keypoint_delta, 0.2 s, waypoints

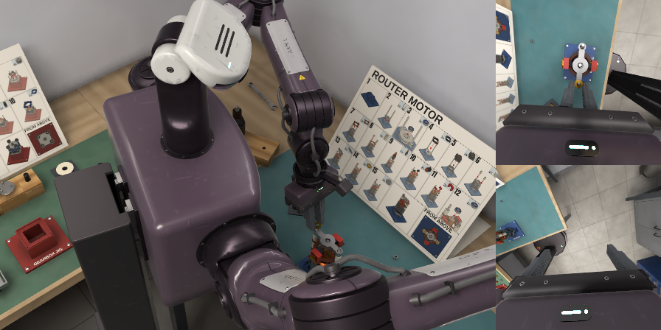R 387 811 319, 0 100 0, 39 0 -92, 110. L 141 1080 785, 13 98 -16, -78 0 -63, 15. Base. Camera 1269, 0 75 66, 100 0 0

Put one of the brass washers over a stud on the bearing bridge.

R500500501500500499500500499 L500508500512500510488500490 B500500500
